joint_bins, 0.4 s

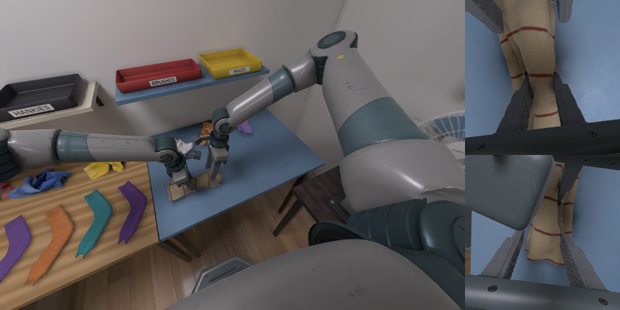R joints 103 32 -125 116 91 -44 -8, 520 -90 84, -1 28 -96, 100 -4 -2, 58. L joints 90 18 -114 108 78 -59 1, 525 -1 31, 4 -14 -99, -100 4 -5, 32. Torso joints 705. Base. Head -23 49. Camera 128 -31 646, 60 -25 -76, -38 -92 0

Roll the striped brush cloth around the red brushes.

118 131 134 132 109 122 140 115 124 127 128 123 135 129 122 53 129 128 128 128 128 128
